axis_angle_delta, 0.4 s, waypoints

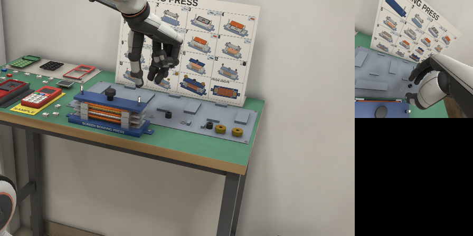R 616 -83 123, 1 2 -100, 93 -36 0, 36, tips 21 38 177, 34 95 178, 9 96 178, -14 57 93, -31 55 84. Base. Camera -388 -464 523, 87 25 -43, 32 -94 9

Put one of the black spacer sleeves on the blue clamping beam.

position: 3.5 -4.0 -3.0; rotation: -0.05 0.00 -1.00 16.4; gripper: 3.6; thumb: 0.0 -0.1 0.0; index: 0.0 0.0 0.0; middle: 0.0 0.0 0.0; ring: 0.0 0.0 0.0; little: 0.0 0.0 0.0
base: 0.0 0.0 0.0
